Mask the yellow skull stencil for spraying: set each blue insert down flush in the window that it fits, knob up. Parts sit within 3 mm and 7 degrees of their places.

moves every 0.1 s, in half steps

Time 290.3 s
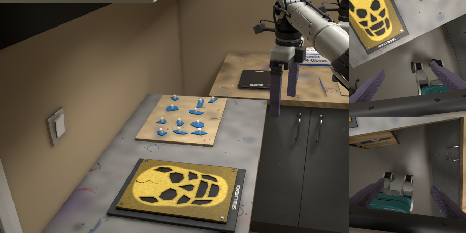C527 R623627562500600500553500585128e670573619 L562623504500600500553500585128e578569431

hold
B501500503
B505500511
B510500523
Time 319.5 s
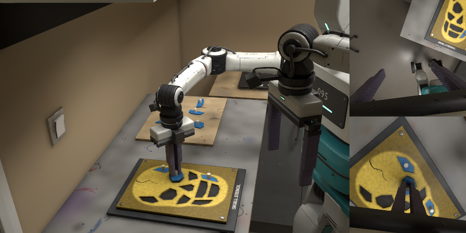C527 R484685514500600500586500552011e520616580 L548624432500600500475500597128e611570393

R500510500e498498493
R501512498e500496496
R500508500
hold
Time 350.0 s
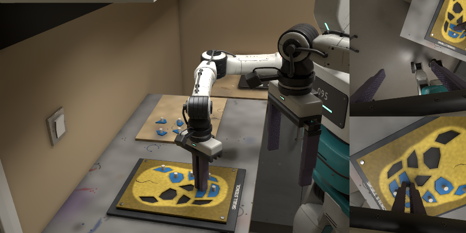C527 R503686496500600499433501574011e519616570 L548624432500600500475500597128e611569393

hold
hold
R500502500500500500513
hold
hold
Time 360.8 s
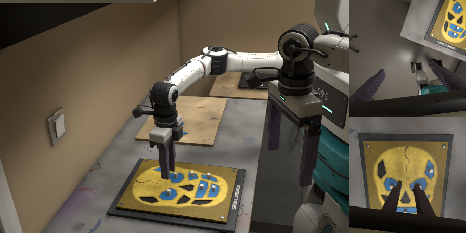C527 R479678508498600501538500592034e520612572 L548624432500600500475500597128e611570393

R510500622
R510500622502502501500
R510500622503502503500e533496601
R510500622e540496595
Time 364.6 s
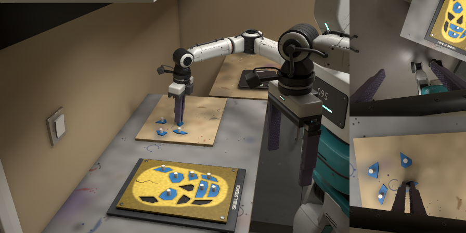C527 R487688607489599505543500590011e562619636 L548624432500600500475500597128e611569393

R500476500
R499454497
R500454489500498500500e493486497 Le500500500
R495468479500494500500
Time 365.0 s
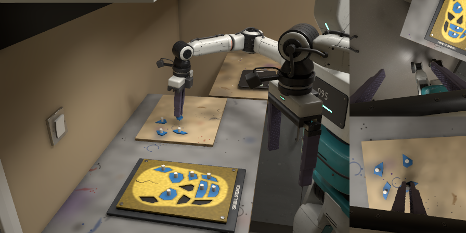C527 R486680606489599505542500591011e561618636 L548624432500600500475500597128e611569393

R492480456500488500500
R488490433501482498500
R482496409501476498500
R478500392500472500500
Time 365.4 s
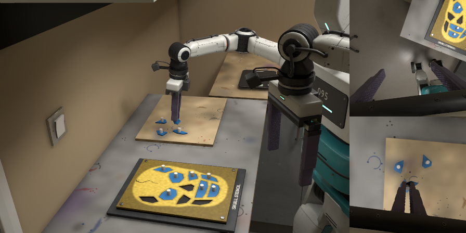C527 R483678590489599504528499596011e554616631 L548624432500600500475500597128e611569393

R478502386499470502500
R479500384497468501500e441490449
R479500384498468499500e441486442
R476498385500470500500e440486434
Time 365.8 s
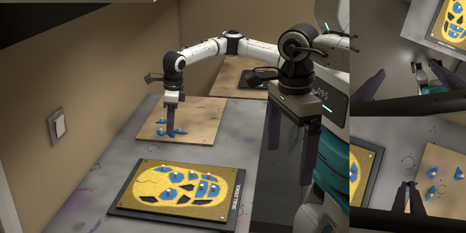C527 R479678564489599501505500600011e540614620 L548623432500600499475501597128e611569393

R478500386499470502500
R478500386499470502500
R478500386497470501500
R478500386498470499500
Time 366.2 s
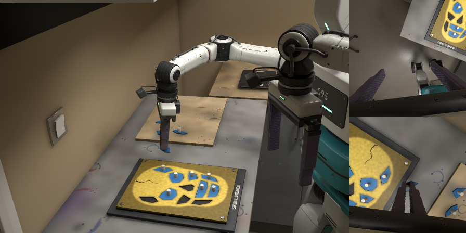C527 R474678540489599498482500598011e528613603 L548624432500600499475501597128e611569393

R478500386499470502500
R479498384499470502500e468494406
R479500384499470502500e475492400
R478500386499468502500
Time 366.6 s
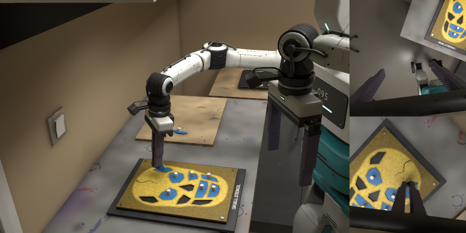C527 R469678514490599495460500592011e521612581 L548624432500600499475501597128e611570393

R478500386499468502500
R479500389499470502500
R482502403499476502500
R483506422499480502500
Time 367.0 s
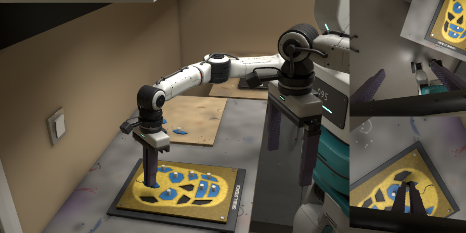C527 R465678492491599493442500581011e520614556 L548624432500600499475500597128e611570393

R488512448499486502500
R493520469499492502500
R496526488
R496526499
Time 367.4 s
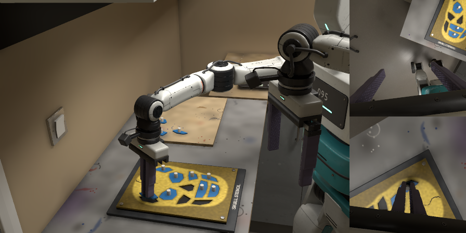C527 R464683486491599492437500578011e522617545 L548624432500600500475500597128e611570393

R497516501
hold
hold
R501502503
R501506503501500503500
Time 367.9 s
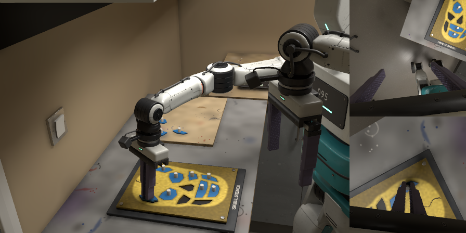C527 R464684486491599492437500578011e522618546 L548624432500600500475500597128e611570393

R500510500
R500512500500500500500
hold
hold
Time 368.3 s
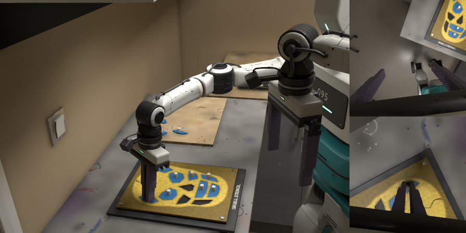C527 R464686486490599493437499578011e522619546 L548624432500600500475500597128e611570393

hold
R500500500500500500513
hold
hold
hold
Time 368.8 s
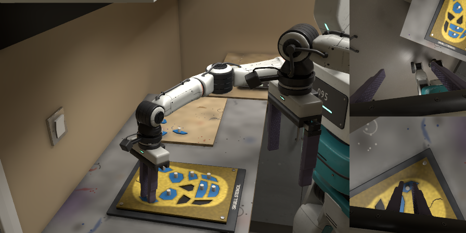C527 R464686486490599493437499578024e522619546 L548624432500600500475500597128e611570393

hold
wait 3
R500480500
R499460502e501474503
R500462511e497472512
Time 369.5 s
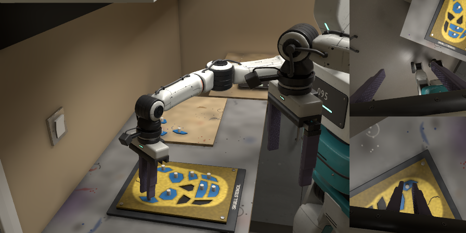C527 R464681486490599493437499578024e522616546 L548623432500600500475500597128e611569393

R501476524501500498511
R503488546
R505494571501502498500
R505498597501502496500
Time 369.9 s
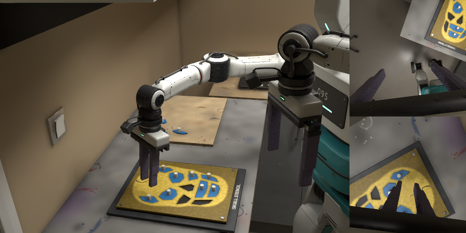C527 R465678498491599493438499578035e520614558 L548624432500600500475500597128e611570393

R507500614502502494500
R508502621504502495500e504496605
R506500621504504495500e511494597
R506498621e518498595
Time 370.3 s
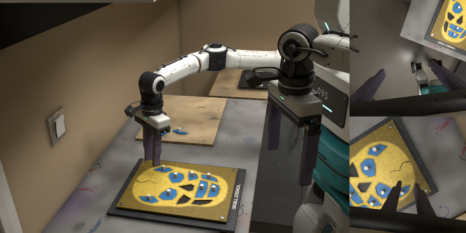C527 R466678525493600496440499580035e521613581 L548624432500600500475500597128e611569392

R508500621502502494500e523500589
R508500621502502494500
R506500621504502495500
R506502621504502495500
